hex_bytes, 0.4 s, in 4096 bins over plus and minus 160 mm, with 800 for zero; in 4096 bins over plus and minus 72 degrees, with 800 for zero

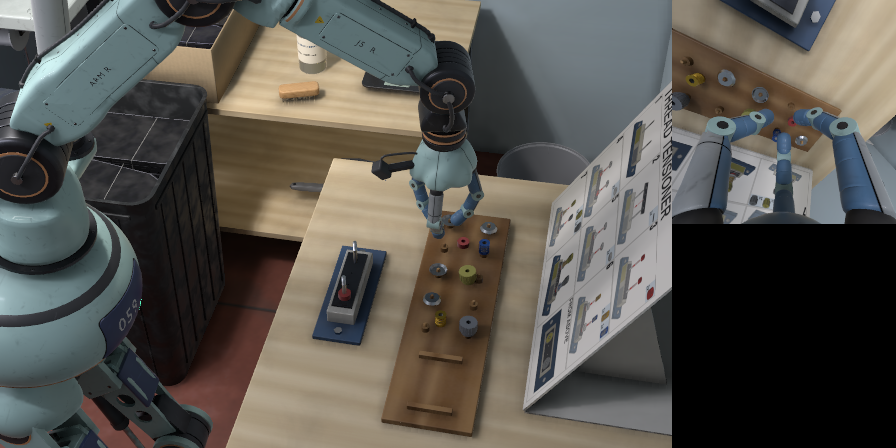R 109 1096 1213, 1 100 1, 30 -1 95, 26, tips 0 -22 147, 18 11 146, -18 10 146. Base. Camera 1182, -3 67 74, 100 4 0

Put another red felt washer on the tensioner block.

6E296299D81480875CD04800800800800800800800800800800800800
